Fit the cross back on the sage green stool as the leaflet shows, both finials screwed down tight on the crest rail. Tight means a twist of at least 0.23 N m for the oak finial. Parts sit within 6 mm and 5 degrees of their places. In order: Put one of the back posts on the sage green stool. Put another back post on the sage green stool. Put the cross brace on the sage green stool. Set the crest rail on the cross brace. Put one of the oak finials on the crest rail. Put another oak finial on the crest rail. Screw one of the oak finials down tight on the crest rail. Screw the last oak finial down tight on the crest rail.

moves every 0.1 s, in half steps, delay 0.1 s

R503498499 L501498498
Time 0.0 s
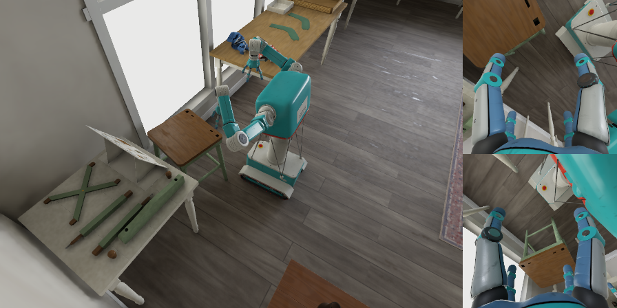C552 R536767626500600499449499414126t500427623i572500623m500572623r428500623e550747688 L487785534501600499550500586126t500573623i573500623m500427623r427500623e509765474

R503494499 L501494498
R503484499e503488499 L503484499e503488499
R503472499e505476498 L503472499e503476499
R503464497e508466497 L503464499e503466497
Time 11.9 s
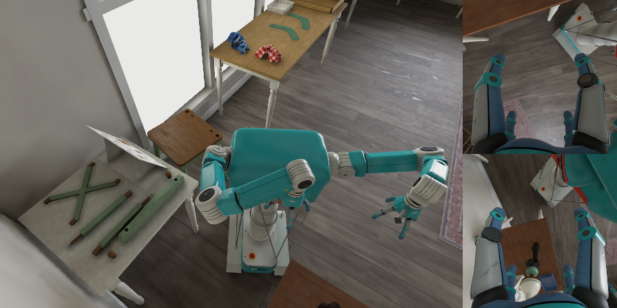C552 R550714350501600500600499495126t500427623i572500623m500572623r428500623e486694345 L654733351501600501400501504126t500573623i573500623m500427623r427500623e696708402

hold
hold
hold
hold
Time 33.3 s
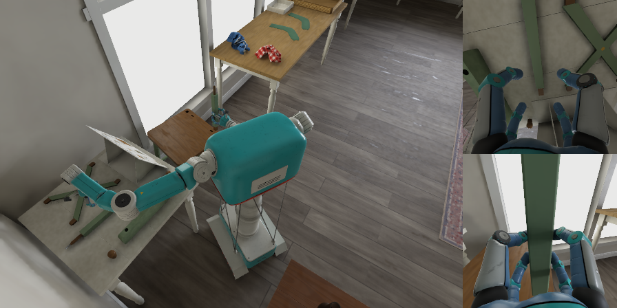C552 R474802565430500571550570550041t500473622i528500622m500528623r473500622e584797521 L334790398501600504400501491073t500544624i543500623m500457623r457500623e398734364

R502512498i462503475r538503474 L495546488
Ri462503475r538503474 L500530498
R502496500i462503475r538503474 L502512500
Ri462503475r538503474
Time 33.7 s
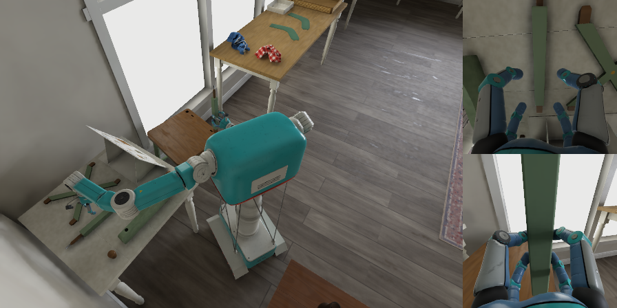C552 R475806564430500571550571550041t500473622i528500622m500528623r473500622e584798520 L333799396500600500401500486073t500544624i543500623m500457623r457500623e398737365

Ri462503475r538503474
Ri462503475r538503474
Ri462503475r538503474
Ri462503475r538503474
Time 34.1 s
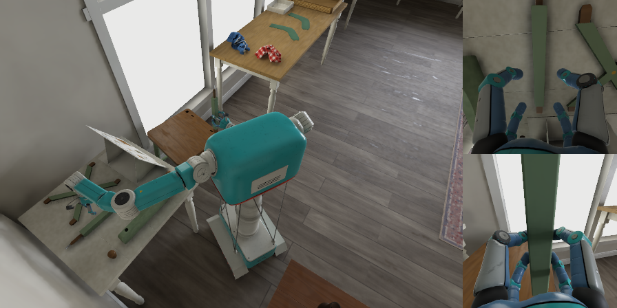C552 R475806565430500571550571550041t500473622i528500622m500528623r473500622e584798520 L333799396500600500401500486073t500544624i543500623m500457623r457500623e398737365

Ri462503475r538503474 L500492500
Ri462503475r538503474
Ri462503475r538503474
Ri462503475r538503474
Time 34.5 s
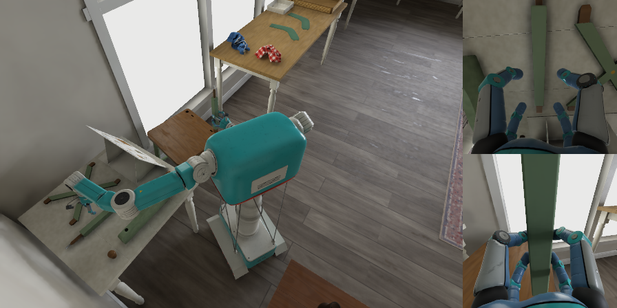C552 R475806565430500571550571550041t500473622i528500622m500528623r473500622e584798520 L333799396500600500401500486073t500544624i543500623m500457623r457500623e398737365

Ri462503475r538503474
Ri462503475r538503474
R502508502500502500500i462503475r538503474
R505520506i462503475r538503474
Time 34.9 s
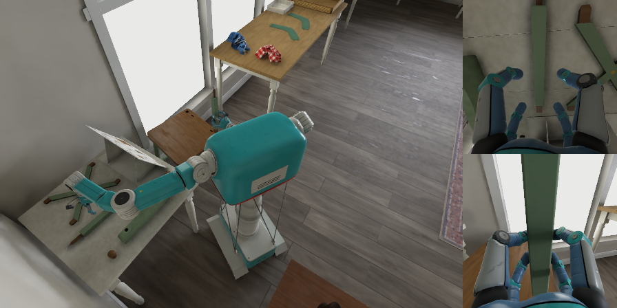C552 R475806565430500571550571550041t500473622i528500622m500528623r473500622e584798520 L333799396500600500401500486073t500544624i543500623m500457623r457500623e398737365

R507524507502502500500i462503475r538503474
R507524509i462503475r538503474
R507526509502502500500i462503475r538503474
R505524506i462503475r538503474
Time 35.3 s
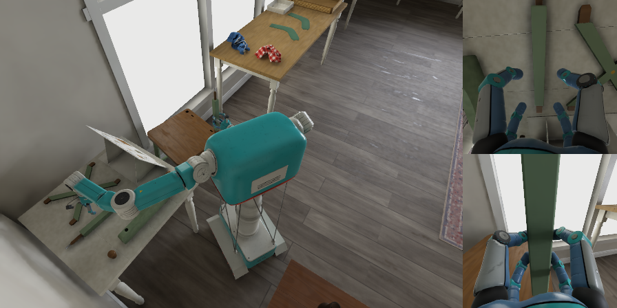C552 R476812567431499572551570550041t500473622i528500622m500528623r473500622e583799518 L333799396500600500401500486073t500544624i543500623m500457623r457500623e398737365

R502520502500502500500t500525487i462503475r538503474
R502516500i462503475r538503474
R502514500i462503475r538503474
R500514500i462503475r538503474
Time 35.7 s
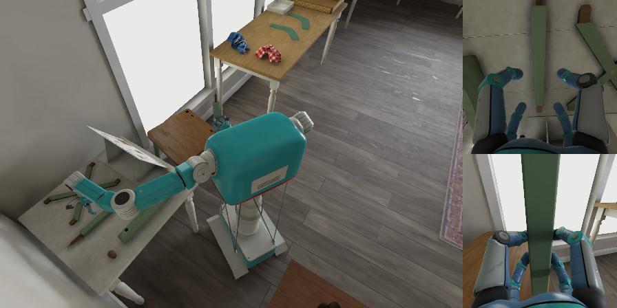C552 R477817568432499573552570549041t500473622i528500622m500528623r473500622e582800517 L333799396500600500401500486073t500544624i543500623m500457623r457500623e398737365

R500514500i462503475r538503474
R500514500i462503475r538503474
R502514500i462503475r538503474
R502514500i462503475r538503474
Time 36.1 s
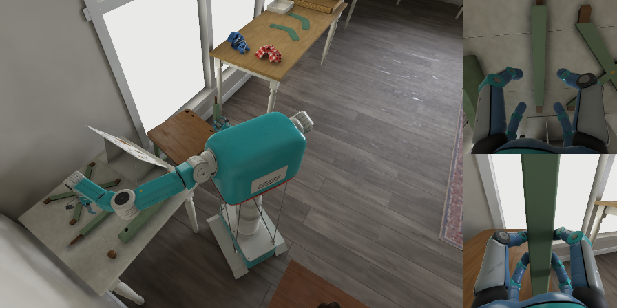C552 R477822568432499573552570549041t500473622i528500622m500528623r473500622e581800515 L333799396500600500401500486073t500544624i543500623m500457623r457500623e398737365

R500516500i462503475r538503474
R500514500i462503475r538503474
R500512498i462503475r538503474
R500514498i462503475r538503474
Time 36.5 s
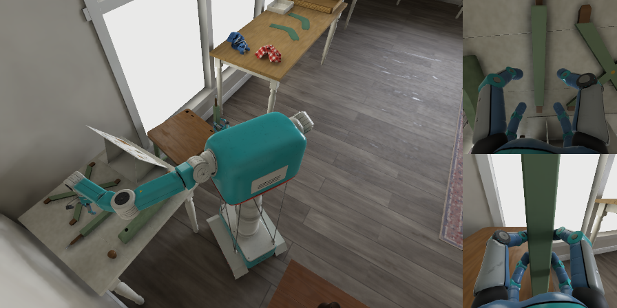C552 R477825568432499573552570549041t500473622i528500622m500528623r473500622e580801515 L333799396500600500401500486073t500544624i543500623m500457623r457500623e398737365

R500514500i462503475r538503474
R500514500i462503475r538503474
R500514500i462503475r538503474
R502516500i462503475r538503475
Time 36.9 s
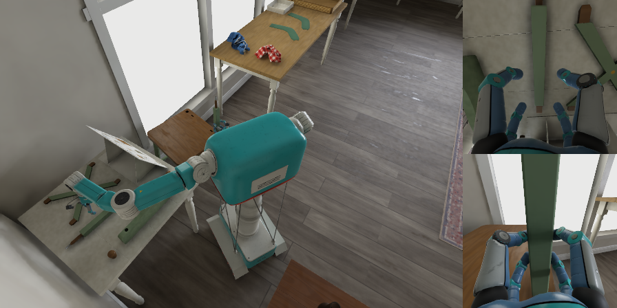C552 R476829568432499573552570550041t500473622i528500622m500528623r473500622e578801514 L333799396500600500401500486073t500544624i543500623m500457623r457500623e398737365

Ri461503475r538503475
R502514498i461503475r538503475
R502512498i461503475r538503475
R502510498i461503475r538503475
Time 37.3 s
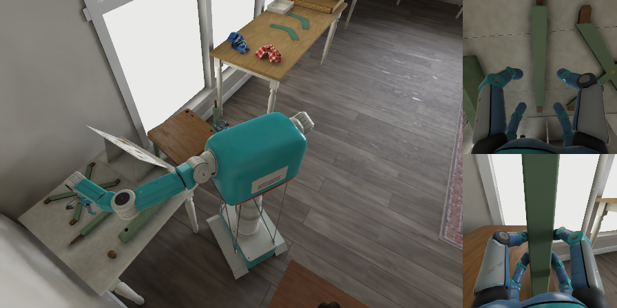C552 R476829568432498573552570550041t500473622i528500622m500528623r473500622e577801514 L333799396500600500401500486073t500544624i543500623m500457623r457500623e398737365

R502508498i461503475r538503475
Rt500525488i461503475r538503475
Ri461503475r538503475
Ri461503475r538503475
Ri461503475r538503475
Ri461503475r538503475
Ri461503475r538503475 L500500502
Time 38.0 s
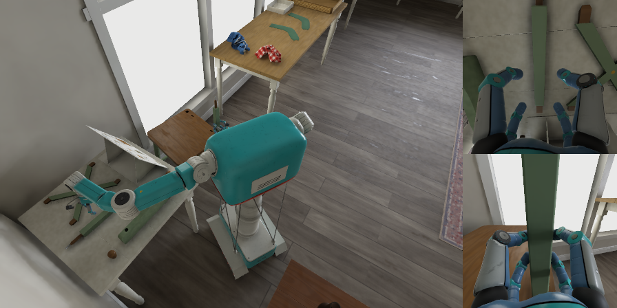C552 R476829568432498573552570550041t500473622i528500622m500528623r473500622e577801514 L333799396500600500401500486073t500544624i543500623m500457623r457500623e398737365

Ri461503475r538503475 L500514502
Ri461503475r538503475 L502534502
Ri461503475r538503475 L504554504
Ri461503475r538503475 L506566503498500498500
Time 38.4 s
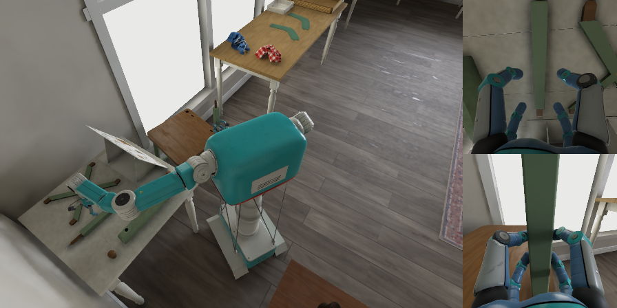C552 R476829568432498573552570550041t500473622i528500622m500528623r473500622e577801514 L333804396500600500401500486073t500544624i543500623m500457623r457500623e398739366

Ri461503475r538503475 L504566502
Ri461503475r538503475 L502560502
Ri461503475r538503475 L502552502
Ri461503475r538503475 L500544502
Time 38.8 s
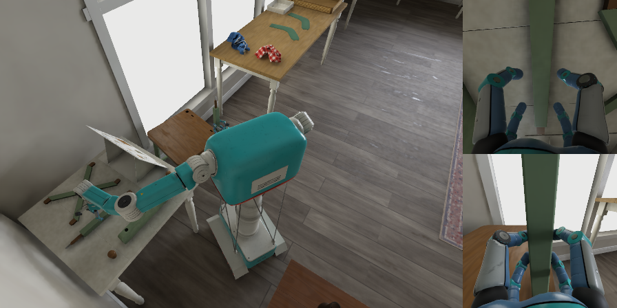C552 R476829568432498573552570550041t500473622i528500622m500528623r473500622e577801514 L334820397501600499401501486073t500544624i543500623m500457623r457500623e398749368

Ri461503475r538503475 L500538500
Ri461503475r538503475 L500530500
Ri461503475r538503475 L500516500
Ri461503475r538503475
